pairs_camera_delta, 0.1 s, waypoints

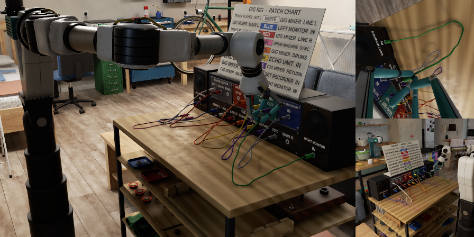R 260 24 1306, 22 78 59, -95 5 29, 28, tips 0 -10 176, -38 -21 122, -6 5 174. Base. Camera 569, -2 -95 -31

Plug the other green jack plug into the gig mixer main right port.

position x=+43 y=+40 z=+14 rotation rx=-0.4 ry=+11.6 rz=+3.1 grip=-3 thumb thumb_x=+0 thumb_y=+1 thumb_z=-1 index index_x=+0 index_y=+0 index_z=+0 middle middle_x=+2 middle_y=-3 middle_z=-2 | base forward=+0 left=-1 turn_left=+0.0
